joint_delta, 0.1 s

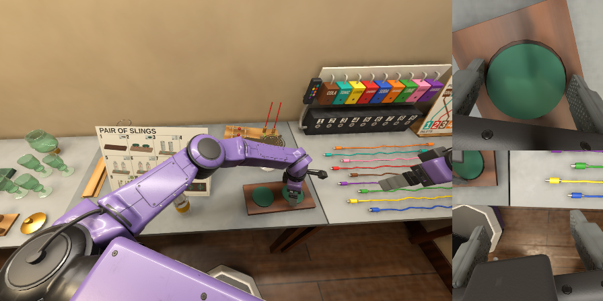R joints 141 71 45 108 -48 -89 22, 504 -337 1118, 21 15 -97, 57 -82 0, 94. L joints 83 -10 62 50 96 62 -55, 527 -132 855, -1 -25 -97, -100 4 0, 94. Torso joints 826. Base. Head 20 51. Camera 121 26 1536, 59 21 -78, 34 -94 0

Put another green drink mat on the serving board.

R501500500501500500501500 L531521505544499509519500 B500500500 E500500
